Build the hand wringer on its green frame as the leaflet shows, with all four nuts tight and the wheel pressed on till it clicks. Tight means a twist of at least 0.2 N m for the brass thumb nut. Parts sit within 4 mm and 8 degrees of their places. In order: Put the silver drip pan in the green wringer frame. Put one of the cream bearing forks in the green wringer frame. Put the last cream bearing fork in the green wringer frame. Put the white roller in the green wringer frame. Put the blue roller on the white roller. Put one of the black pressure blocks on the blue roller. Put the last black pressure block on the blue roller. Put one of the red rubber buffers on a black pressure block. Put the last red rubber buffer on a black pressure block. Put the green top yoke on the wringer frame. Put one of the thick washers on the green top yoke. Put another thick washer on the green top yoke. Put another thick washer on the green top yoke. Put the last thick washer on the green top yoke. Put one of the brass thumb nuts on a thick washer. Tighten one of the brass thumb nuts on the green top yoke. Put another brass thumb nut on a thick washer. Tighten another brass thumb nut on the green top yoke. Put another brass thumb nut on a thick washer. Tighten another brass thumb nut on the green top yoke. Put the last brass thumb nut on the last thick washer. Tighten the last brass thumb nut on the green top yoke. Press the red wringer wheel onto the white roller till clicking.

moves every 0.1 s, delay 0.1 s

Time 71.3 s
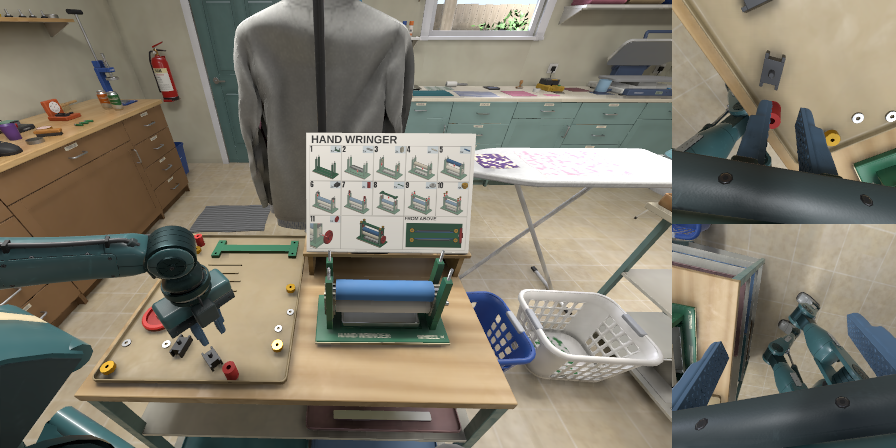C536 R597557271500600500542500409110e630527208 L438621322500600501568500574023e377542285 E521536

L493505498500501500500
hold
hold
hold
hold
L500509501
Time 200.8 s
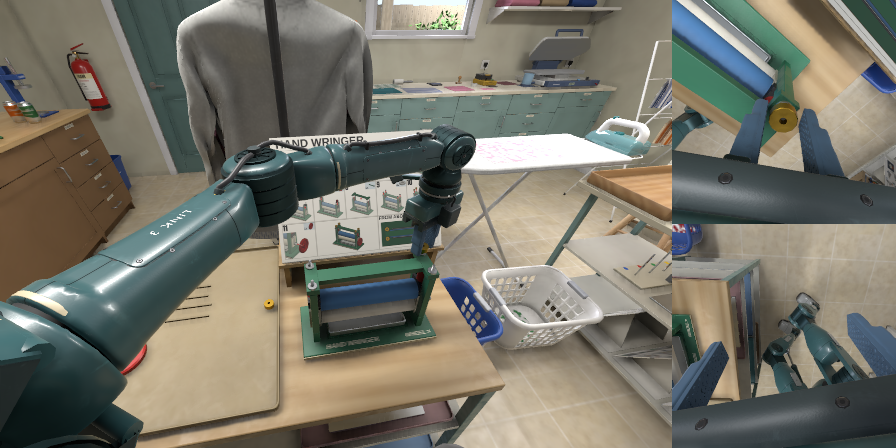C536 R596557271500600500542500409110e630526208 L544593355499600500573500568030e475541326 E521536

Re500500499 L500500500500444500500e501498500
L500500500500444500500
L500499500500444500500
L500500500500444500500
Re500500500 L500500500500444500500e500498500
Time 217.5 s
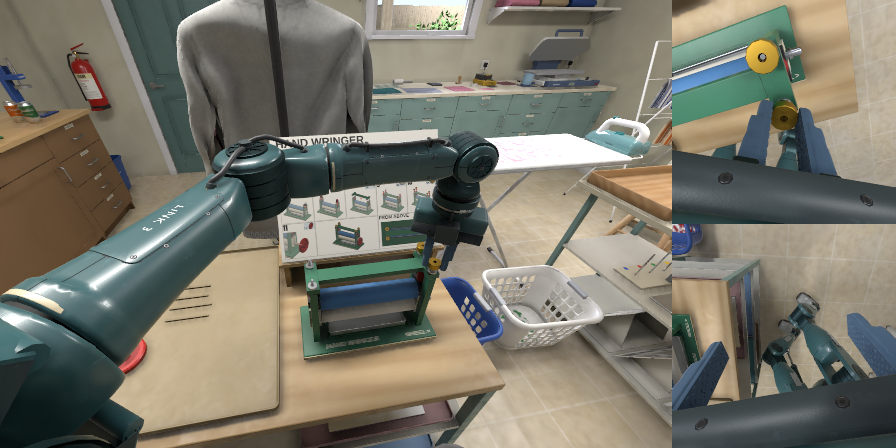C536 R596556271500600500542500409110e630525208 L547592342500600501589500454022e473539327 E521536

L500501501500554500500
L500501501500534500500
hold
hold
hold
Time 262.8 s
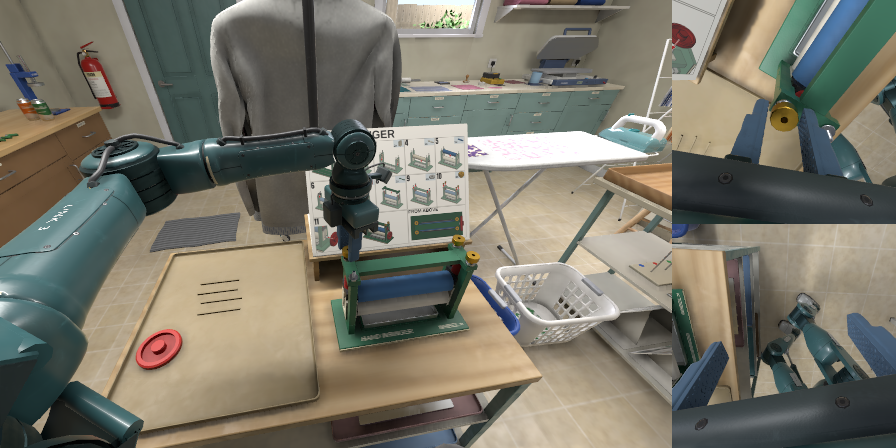C536 R596556271500600500542500409110e630525208 L505589348501600501548500412029e432540330 E521536

hold
hold
hold
hold
L500500500500491500500
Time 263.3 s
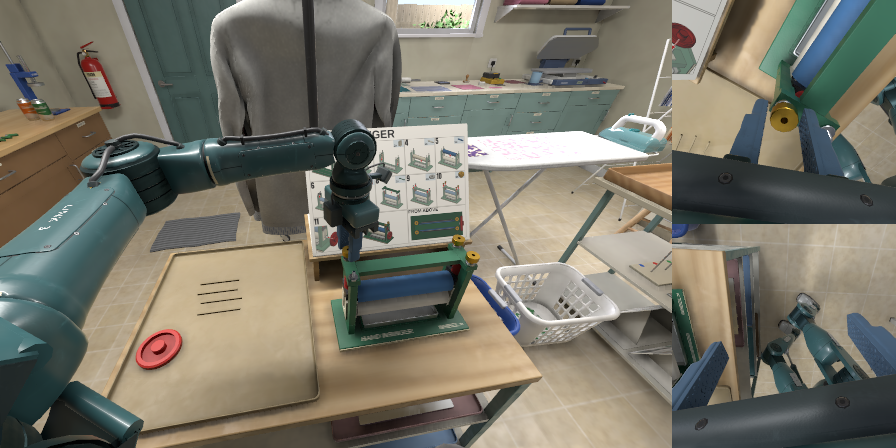C536 R596556271500600500542500409110e630525208 L505589348500600500548500412030e432540330 E521536

L500500500500470500500e501496500
L500500499500452500500
L500500500500445500500
L500500500500444500500
L500500500500444500500e501496500
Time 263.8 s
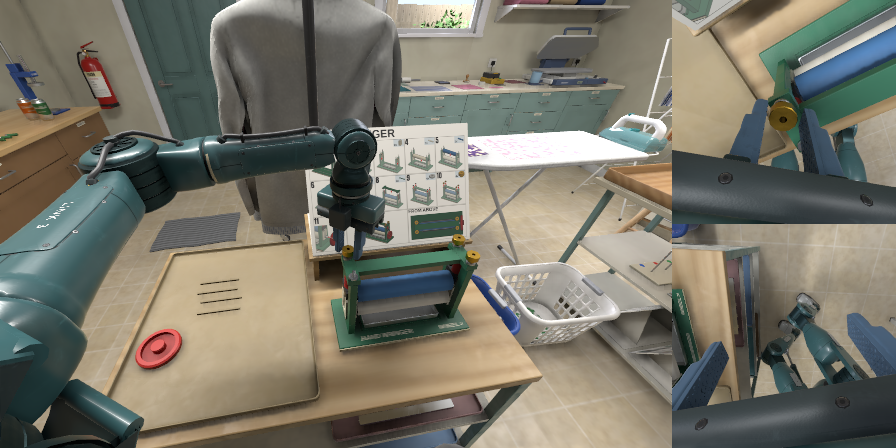C536 R596555271500600500542500409110e630525208 L505589348500600500585500447030e432539330 E521536

L500500500500445500500
L500500500500444500500
L500500500500444501500
L500500500500444501500
L501500500500444500500e501496500
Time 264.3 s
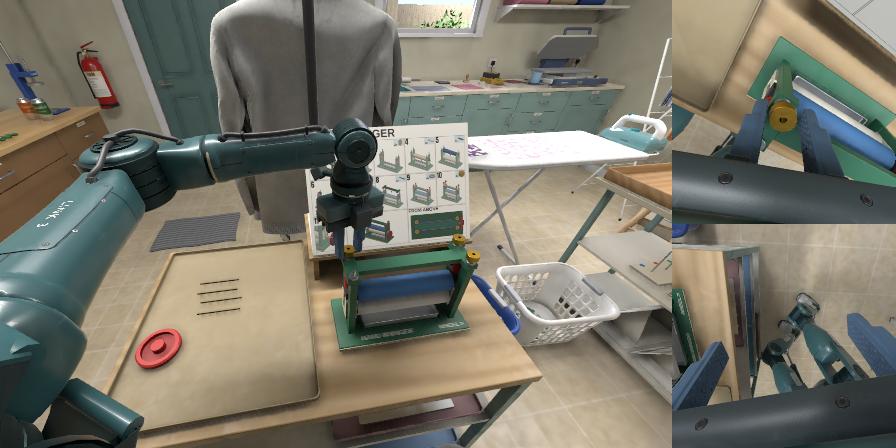C536 R596555271500600500542500409110e630525208 L505589348500600500582500557030e433538330 E521536

L500500500500444500500
L500500500500445500500
L500500500500445500500
L500500500500444500500
L500500500500444500500e500498500
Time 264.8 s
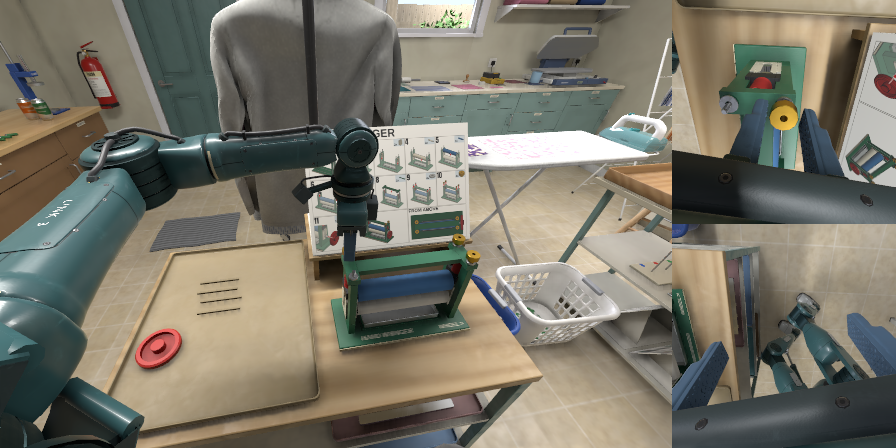C536 R596555271500600500542500409110e630525208 L506589348500600500501501600030e433538330 E521536

L500500500500444500500
L500500500500444500500
L500500500500445500500e500498500
L499500500500445500500
L500500500500444500500
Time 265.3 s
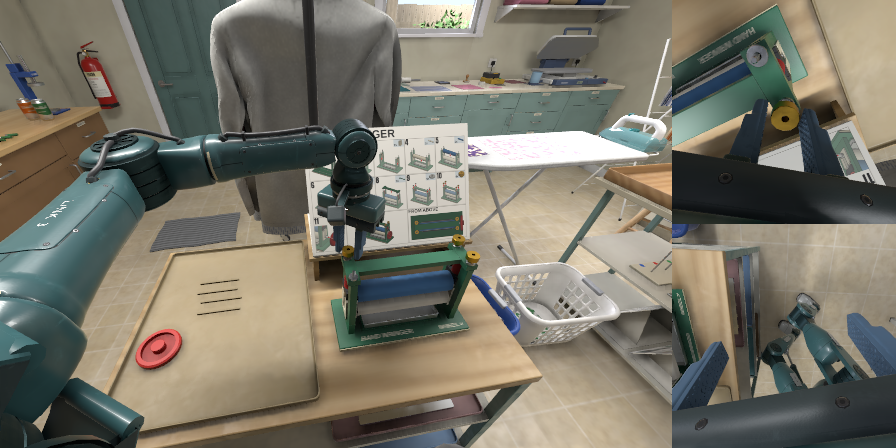C536 R596555271500600500542500409110e630525208 L506589348500600499409501541030e433537330 E521536

L500500500500444500500e501497500
L500500500500444500500
L500500500500444500500
L500500500500444500500
L500500500500444500500e501496500
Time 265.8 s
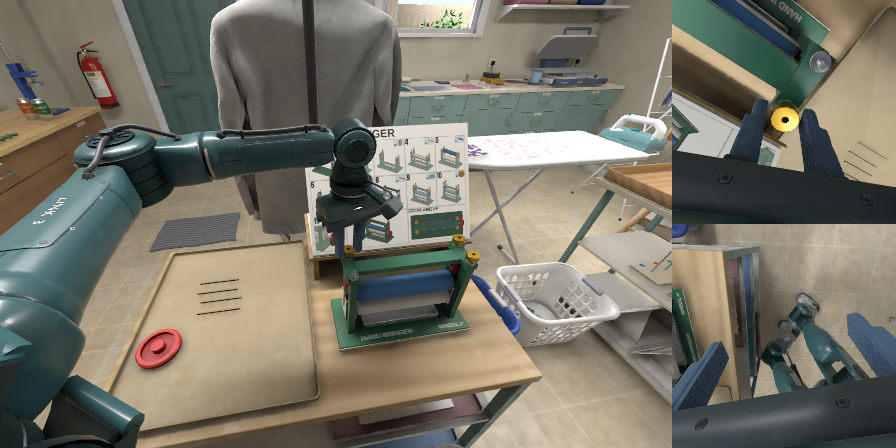C536 R596555271500600500542500409110e630525208 L505589348501600500420500440030e432536329 E521536

L500500500500453500470
L500500500500475500500
hold
hold
L500500501500509500500
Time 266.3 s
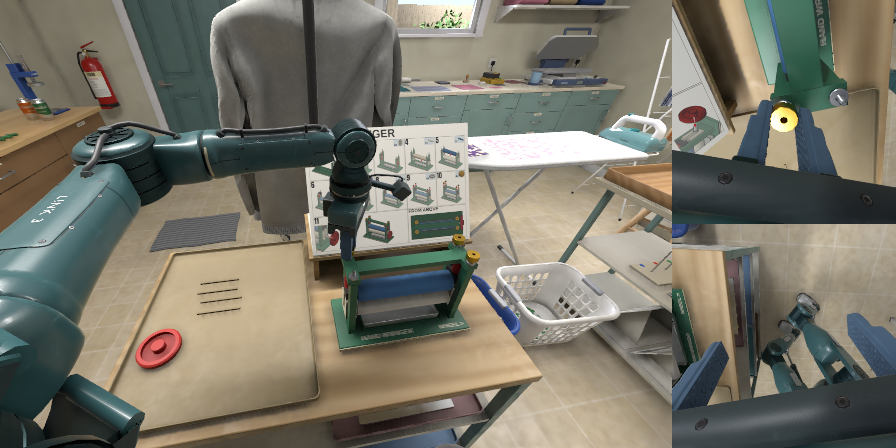C536 R596555271500600500542500409110e630525208 L505589348501600500472500404022e432535329 E521536

L500500501500530500500
L500500501500548500500
L500500501500556500500e500500500
L500500501500557500500
L500500501500556500500
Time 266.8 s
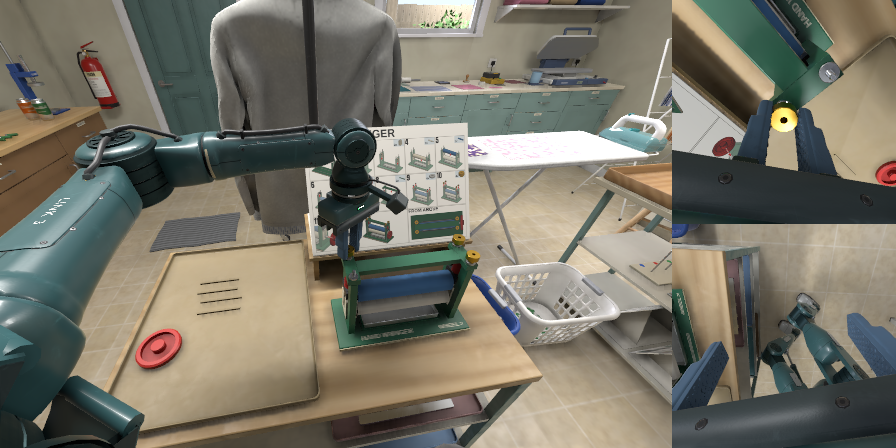C536 R596555271500600500542500409110e630525208 L505589348501600499422500438022e432536330 E521536

L500500501500556500500
L501500501500557500500e501498500
L501500501500557500500
L501500501500557500500
L501500501500557500500
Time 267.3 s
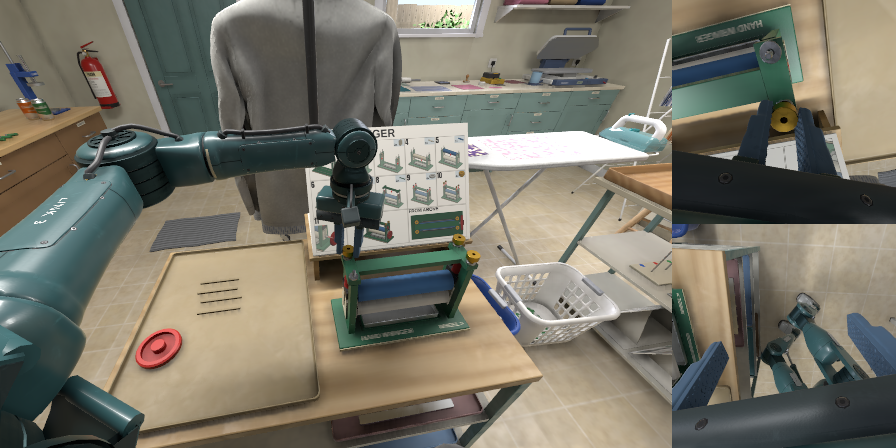C536 R596555271500600500542500409110e630525208 L505589348500600500407500537022e433536330 E521536

L501500501500557500500e500500500
L501500501500556500500
L501500501499556500500
L501500501499557500500e500501500
L501500500500557500500
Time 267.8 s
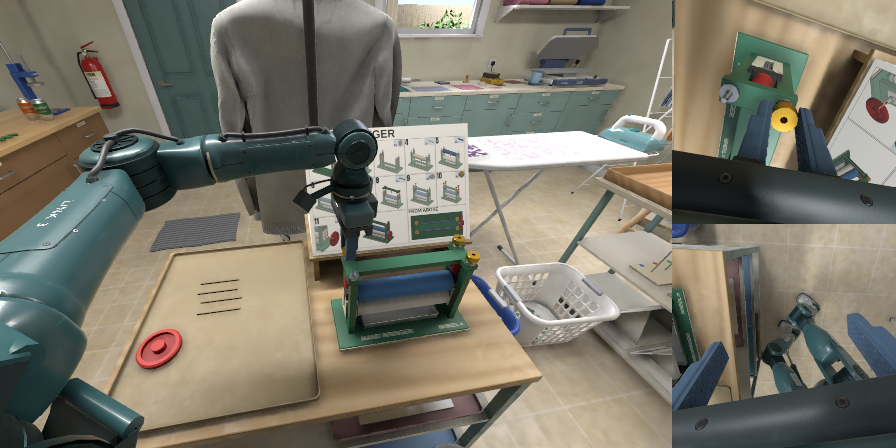C536 R597555271501600500542500409110e630525208 L505589348499600500487500599022e433538330 E521536

L501500500500557500500
L501500500500557500500e501498500
L501500500500556500500
L501500500499556500500
L501500500499556500500
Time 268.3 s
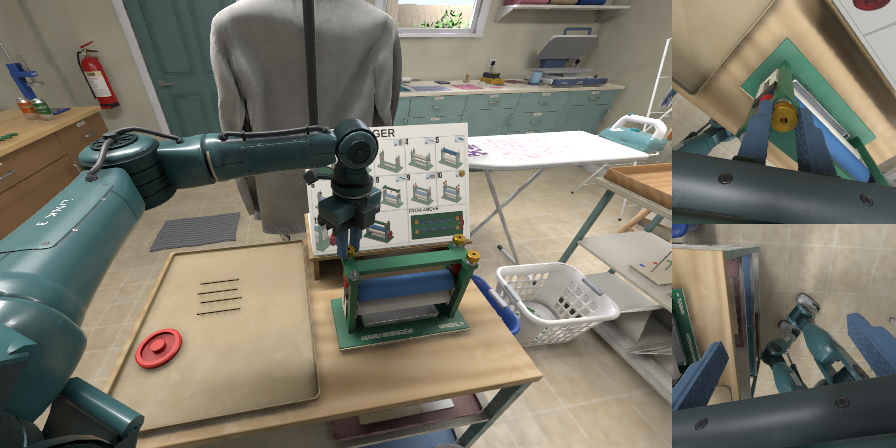C536 R596555271500600500542500409110e630525208 L505589348499600501580500559022e433537330 E521536

L501500500500556500500e500500500
L501500500500556500500
L501500500500556500500
L500500500500556500500e500500500
L500500500499556500500
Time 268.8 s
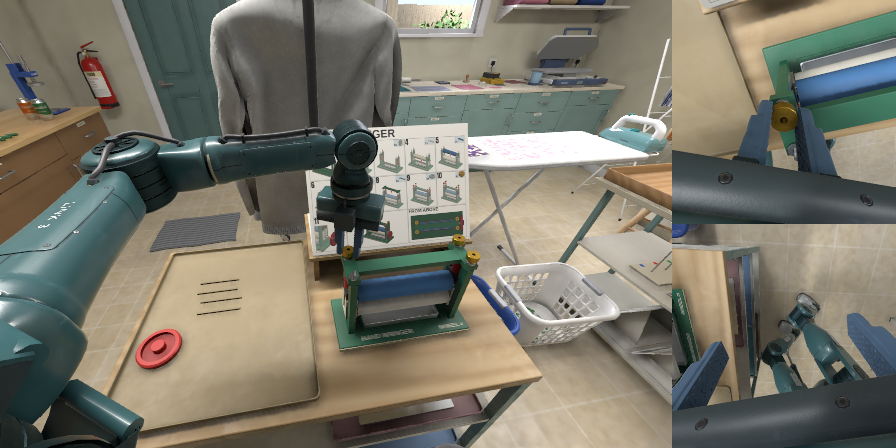C536 R596555271501600500542500409110e630525208 L505589348500600501591500459022e433539330 E521536

L500500500500547500500
L500500500500525500500
hold
L500500500500501500500
hold
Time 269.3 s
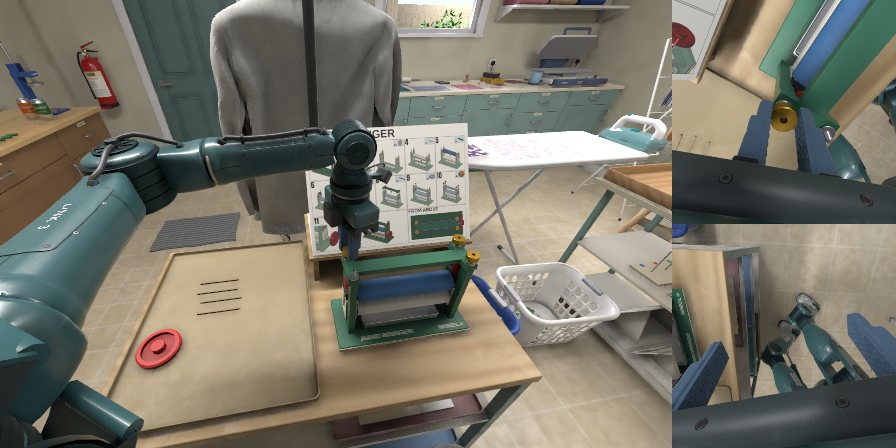C536 R596555271500600500542500409110e630525208 L505589348500600501548500412022e432539330 E521536

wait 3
L500500500500500500514
L500500500500500500508
hold
hold
L500500500500499500500
